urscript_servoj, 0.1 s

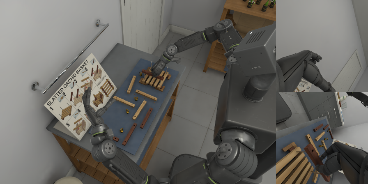R joints 47 77 -79 93 120 -29 -104, 474 -382 124, 44 -13 -89, 16 98 -7, 6, tips 13 25 104, 13 51 105, 5 38 53, -9 36 47, -18 35 43. L joints 33 22 -6 100 104 -45 29, 567 116 510, -7 -99 15, -95 2 -30, 81, tips 13 10 103, 18 -89 104, 3 -89 105, -11 -90 102, -24 -88 86. Torso joints 805. Base. Camera 280 551 1195, 19 -57 -80, -95 -30 0
servoj([0.8279, 1.3499, -1.3769, 1.6194, 2.1021, -0.5131, -1.8238]) # right
rq_move(235) # right
set_thumb([0.013, 0.025, 0.104]) # right
set_index([0.013, 0.051, 0.105]) # right
set_middle([0.005, 0.038, 0.053]) # right
set_ring([-0.009, 0.036, 0.047]) # right
set_little([-0.018, 0.035, 0.043]) # right
servoj([0.5705, 0.3921, -0.1009, 1.7419, 1.8099, -0.7811, 0.5077]) # left
rq_move(0) # left
set_thumb([0.013, 0.010, 0.103]) # left
set_index([0.018, -0.089, 0.104]) # left
set_middle([0.003, -0.089, 0.105]) # left
set_ring([-0.011, -0.090, 0.102]) # left
set_little([-0.024, -0.088, 0.086]) # left
set_torso([0.805])
set_base([0.000, 0.000, 0.0000])

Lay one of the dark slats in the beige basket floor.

servoj([0.8116, 1.3360, -1.3751, 1.6015, 2.1147, -0.5037, -1.8458]) # right
rq_move(255) # right
set_thumb([0.015, 0.040, 0.100]) # right
set_index([0.015, 0.038, 0.100]) # right
set_little([-0.018, 0.034, 0.043]) # right
